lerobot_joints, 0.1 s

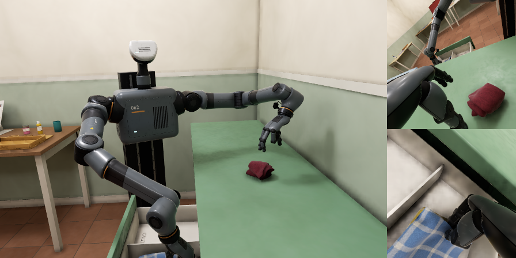R joints 67 29 -85 63 89 -52 -23, 621 -78 682, -15 -32 -93, 35 87 -35, 0, tips 16 33 123, 24 49 124, 6 48 124, -14 43 56. L joints -1 85 15 98 122 -93 -70, 440 447 964, 0 1 -100, -14 99 1, 92, tips 17 8 124, 29 -101 125, 6 -101 125, -13 -40 67. Torso joints 589. Base. Camera 1282 -276 1338, -89 38 -26, 40 92 -4
{"right_j1.pos": 67.0, "right_j2.pos": 29.3, "right_j3.pos": -85.2, "right_j4.pos": 62.9, "right_j5.pos": 89.2, "right_j6.pos": -51.7, "right_j7.pos": -23.4, "right_grip.pos": 0, "right_thumb_x.pos": 15.6, "right_thumb_y.pos": 32.5, "right_thumb_z.pos": 122.5, "right_index_x.pos": 23.6, "right_index_y.pos": 49.1, "right_index_z.pos": 124.3, "right_middle_x.pos": 5.6, "right_middle_y.pos": 47.7, "right_middle_z.pos": 123.5, "right_ring_x.pos": -13.6, "right_ring_y.pos": 43.0, "right_ring_z.pos": 56.1, "left_j1.pos": -1.3, "left_j2.pos": 84.8, "left_j3.pos": 14.6, "left_j4.pos": 98.5, "left_j5.pos": 121.8, "left_j6.pos": -92.7, "left_j7.pos": -69.7, "left_grip.pos": 96, "left_thumb_x.pos": 16.6, "left_thumb_y.pos": 7.5, "left_thumb_z.pos": 123.5, "left_index_x.pos": 28.5, "left_index_y.pos": -100.6, "left_index_z.pos": 125.1, "left_middle_x.pos": 5.6, "left_middle_y.pos": -101.0, "left_middle_z.pos": 124.8, "left_ring_x.pos": -13.1, "left_ring_y.pos": -40.3, "left_ring_z.pos": 66.5, "t1.pos": 589.1, "forward.pos": 0.0, "left.pos": 0.0, "turn_left.pos": 0.0}

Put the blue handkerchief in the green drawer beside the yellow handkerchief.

{"right_j1.pos": 66.0, "right_j2.pos": 27.9, "right_j3.pos": -85.1, "right_j4.pos": 61.1, "right_j5.pos": 88.5, "right_j6.pos": -50.0, "right_j7.pos": -24.1, "right_grip.pos": 0, "right_thumb_x.pos": 17.7, "right_thumb_y.pos": 40.5, "right_thumb_z.pos": 120.5, "right_index_x.pos": 23.6, "right_index_y.pos": 47.0, "right_index_z.pos": 123.3, "right_middle_x.pos": 5.6, "right_middle_y.pos": 48.7, "right_middle_z.pos": 122.5, "right_ring_x.pos": -13.6, "right_ring_y.pos": 42.0, "right_ring_z.pos": 58.1, "left_j1.pos": -1.3, "left_j2.pos": 84.8, "left_j3.pos": 14.6, "left_j4.pos": 98.5, "left_j5.pos": 121.8, "left_j6.pos": -92.7, "left_j7.pos": -69.7, "left_grip.pos": 96, "left_thumb_x.pos": 16.8, "left_thumb_y.pos": 7.1, "left_thumb_z.pos": 124.0, "left_index_x.pos": 28.0, "left_index_y.pos": -100.8, "left_index_z.pos": 125.0, "left_middle_x.pos": 5.6, "left_middle_y.pos": -101.2, "left_middle_z.pos": 124.7, "left_ring_x.pos": -13.2, "left_ring_y.pos": -40.3, "left_ring_z.pos": 66.6, "t1.pos": 589.2, "forward.pos": 0.0, "left.pos": 0.0, "turn_left.pos": 0.0}
